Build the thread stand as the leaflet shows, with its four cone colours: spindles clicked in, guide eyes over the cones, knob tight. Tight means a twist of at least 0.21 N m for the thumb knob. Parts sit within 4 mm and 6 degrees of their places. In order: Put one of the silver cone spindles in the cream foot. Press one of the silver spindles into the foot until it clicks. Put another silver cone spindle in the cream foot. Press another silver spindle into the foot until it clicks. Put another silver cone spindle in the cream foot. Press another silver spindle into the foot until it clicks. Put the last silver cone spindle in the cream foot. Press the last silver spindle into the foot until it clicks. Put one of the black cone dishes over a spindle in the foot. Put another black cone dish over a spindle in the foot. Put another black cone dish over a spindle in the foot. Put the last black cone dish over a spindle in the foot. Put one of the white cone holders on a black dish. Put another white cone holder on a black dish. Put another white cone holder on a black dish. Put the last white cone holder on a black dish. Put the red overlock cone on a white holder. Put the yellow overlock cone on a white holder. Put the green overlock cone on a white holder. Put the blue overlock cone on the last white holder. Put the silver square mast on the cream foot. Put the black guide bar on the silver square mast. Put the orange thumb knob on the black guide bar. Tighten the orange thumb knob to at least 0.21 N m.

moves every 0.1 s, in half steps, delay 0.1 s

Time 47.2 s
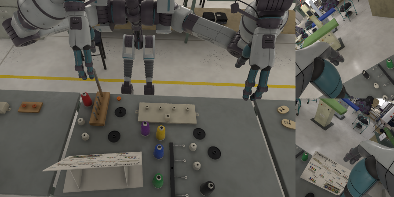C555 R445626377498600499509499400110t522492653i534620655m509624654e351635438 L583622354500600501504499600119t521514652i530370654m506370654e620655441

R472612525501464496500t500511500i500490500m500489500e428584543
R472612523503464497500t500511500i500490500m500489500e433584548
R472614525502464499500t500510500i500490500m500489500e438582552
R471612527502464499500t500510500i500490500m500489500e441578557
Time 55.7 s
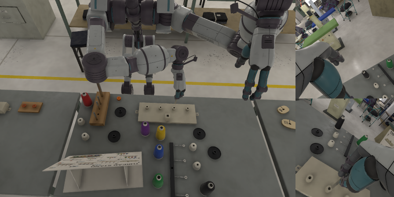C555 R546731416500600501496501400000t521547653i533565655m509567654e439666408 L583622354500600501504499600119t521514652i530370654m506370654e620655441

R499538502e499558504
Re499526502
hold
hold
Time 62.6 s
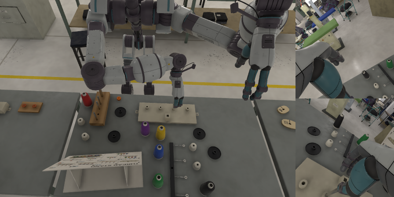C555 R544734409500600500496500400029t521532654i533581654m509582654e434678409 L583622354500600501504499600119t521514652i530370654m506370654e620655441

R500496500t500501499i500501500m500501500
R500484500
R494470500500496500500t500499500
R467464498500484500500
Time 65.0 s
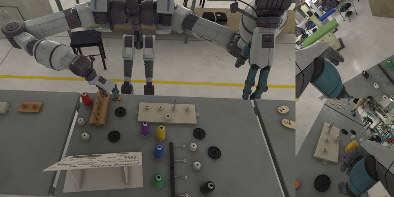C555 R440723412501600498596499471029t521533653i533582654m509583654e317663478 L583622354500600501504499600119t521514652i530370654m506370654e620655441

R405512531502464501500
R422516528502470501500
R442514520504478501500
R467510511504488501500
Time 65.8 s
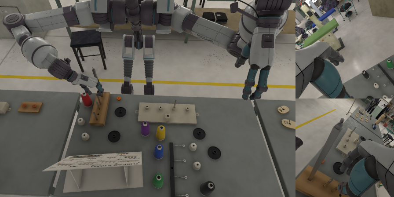C555 R419726419500600500600500498029t521533653i533582654m509583654e312664492 L583622354500600501504499600119t521514652i530370654m506370654e620655441

R499540516
R501576532502502501500
R502588528e497514510
R501572511e500512500
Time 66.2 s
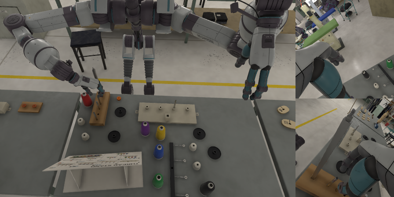C555 R419736423500600501600500497029t521533653i533582654m509583654e311667493 L583622354500600501504499600119t521514652i530370654m506370654e620655441

R500548500
R499528502
R500510500
hold
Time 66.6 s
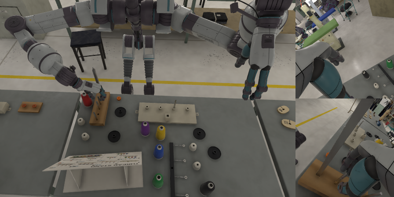C555 R419745424500600501600500497029t521533653i533582654m509583654e312669493 L583622354500600501504499600119t521514652i530370654m506370654e620655441

hold
hold
R500500500t500502500i500499500m500499500
Rt500505500i500496500m500496500
hold
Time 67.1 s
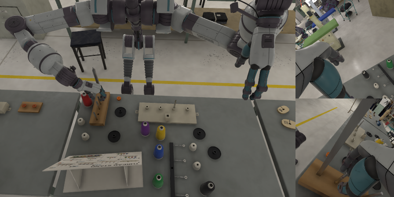C555 R419745424500600501600500497028t521534653i533582654m509582654e312669493 L583622354500600501504499600119t521514652i530370654m506370654e620655441

Rt500504500i500496500m500496500
Rt500504500i500496500m500496500
Rt500504500i500496500m500496500
Rt500504500i500496500m500496500
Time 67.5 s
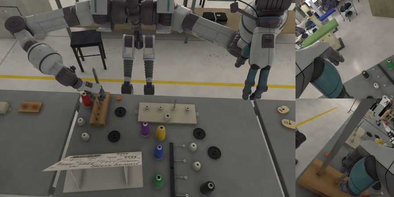C555 R419745424500600501600500497017t522539653i533576654m509577654e312669493 L583622354500600501504499600119t521514652i530370654m506370654e620655441

Rt500504500i500495500m500496500
Rt500504500i500495500m500496500
Rt500504500i500495500m500496500
Rt500504500i500495500m500495500
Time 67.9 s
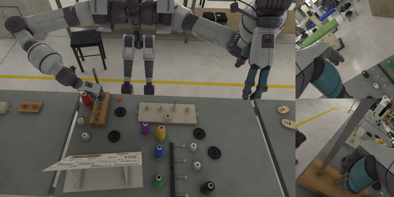C555 R419745424500600501600500497007t522544653i533571655m509572654e312669493 L583622354500600501504499600119t521514652i530370654m506370654e620655441

Rt499504500i500495500m500495500
Rt499504500i500496500m500495500
Rt500501499i500499499m500500499
Rt500503499i500499499m500500499
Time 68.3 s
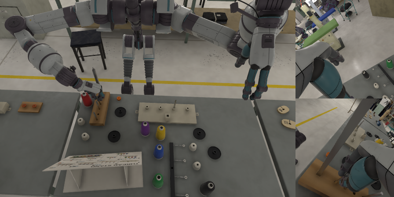C555 R420745424500600501600500497000t521547654i534566655m509567655e312669493 L583622354500600501504499600119t521514652i530370654m506370654e620655441

hold
Rt500504499i500497499m500497499
hold
Ri499498500
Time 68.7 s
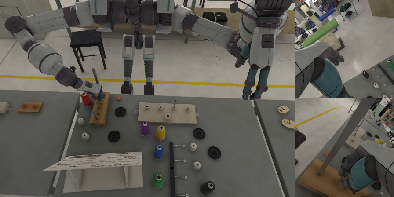C555 R419745424500600501600500497000t522548653i534566654m509568654e312669493 L583622354500600501504499600119t521514652i530370654m506370654e620655441

R500498500
R500490500
R500476500
R500456500
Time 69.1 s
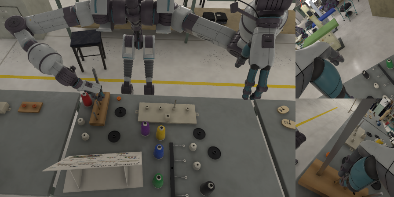C555 R419744424500600501600500497000t522548653i533565655m509568654e311668493 L583622354500600501504499600119t521514652i530370654m506370654e620655441

R507442498500498500500
R536442492500488500500
R567452485500476500500e530488415
R592472480500468500500
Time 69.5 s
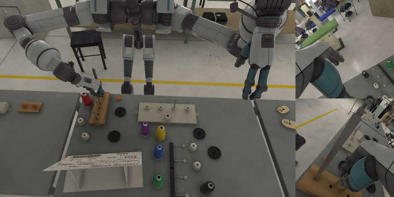C555 R424733423500600500600500503000t522548653i533565655m509568654e314666486 L583622355500600501504499600119t521514652i530370654m506370654e620655441

R603490479500468500500
R606500482500468500500
R605502486500468500500e574506381
R605502490500468500500
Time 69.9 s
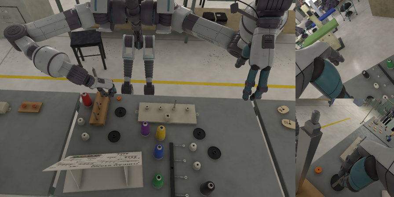C555 R445731419500600500597500526000t522548653i533565655m509568654e327668460 L583622354500600501504499600119t521514652i530370654m506370654e620655441

R604504494498470499500
R606504497499470498500e588514405
R606506497501468498500e595512408
R607506499500468500500e603510410
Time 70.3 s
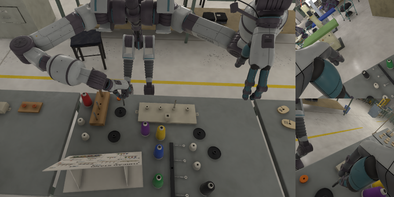C555 R467731417500600500588500547000t522548653i533565655m509568654e345670439 L583622354500600501504499600119t521514652i530370654m506370654e620655441

R606508501498470499500e604512419
R602506500499470498500e606510428
R596506500499472498500e605510438
R577510501500476500500e590512452
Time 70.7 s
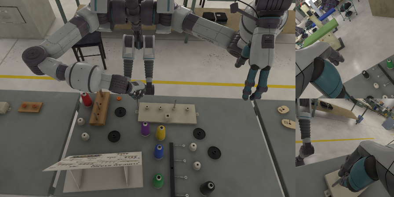C555 R489733416500600500575500566000t522548653i533565655m509568654e368672423 L583622354500600501504499600119t521514652i530370654m506370654e620655441

R556512502498482499500e564512469
R529510501e534508485
hold
R498498499501500498500
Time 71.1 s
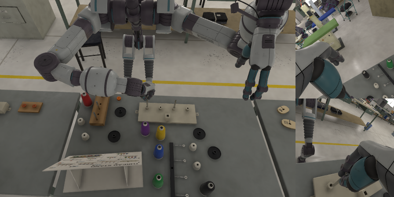C555 R499735416500600499568501573000t522548653i533565655m509568654e377674419 L583622354500600501504499600119t521514652i530370654m506370654e620655441

hold
R500500500500500500500
R500500500
R494502506
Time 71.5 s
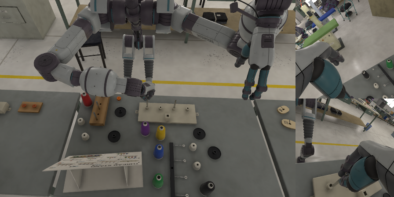C555 R498735417500600500568500573000t522548653i533565655m509568654e376674419 L583622354500600501504499600119t521514652i530370654m506370654e620655441

R486502510
R489500509
hold
R499500502
